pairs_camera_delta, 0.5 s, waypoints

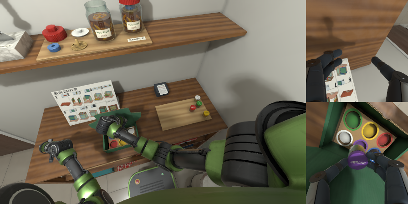R -225 180 845, -10 48 87, -64 64 -42, 38, tips 0 -28 145, 12 28 146, -12 28 146. L -631 272 781, -45 17 88, -89 -1 -46, 66, tips 0 42 145, 12 -41 147, -12 -41 147. Base. Camera 939, 0 -56 -83

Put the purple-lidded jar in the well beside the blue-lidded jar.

R: position x=-18 y=+27 z=+33 rotation rx=+0.0 ry=-0.8 rz=-0.5 grip=-14 thumb thumb_x=+0 thumb_y=+9 thumb_z=-2 index index_x=+0 index_y=-8 index_z=-1 middle middle_x=+0 middle_y=-8 middle_z=-2 | L: position x=+1 y=+0 z=+0 rotation rx=+0.0 ry=+0.0 rz=+0.1 grip=+1 thumb thumb_x=+0 thumb_y=+0 thumb_z=+0 index index_x=+0 index_y=+0 index_z=+0 middle middle_x=+0 middle_y=+0 middle_z=+0
